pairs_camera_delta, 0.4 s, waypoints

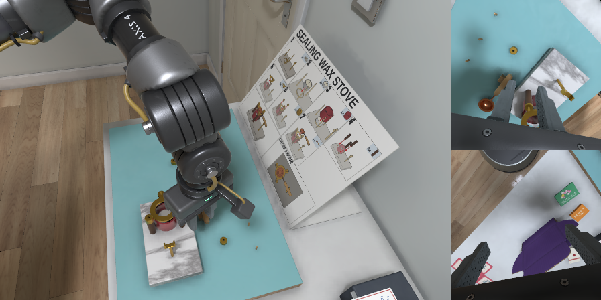R -60 299 142, -4 63 78, 28 -74 61, 110. L -47 128 578, -5 63 78, -76 48 -43, 30. Base. Camera 663, 4 -63 -78

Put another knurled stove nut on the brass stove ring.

R: position x=+0 y=+0 z=+0 | L: position x=+41 y=+16 z=+13 rotation rx=+1.9 ry=-28.9 rz=-36.5 | base forward=+0 left=+0 turn_left=+0.0
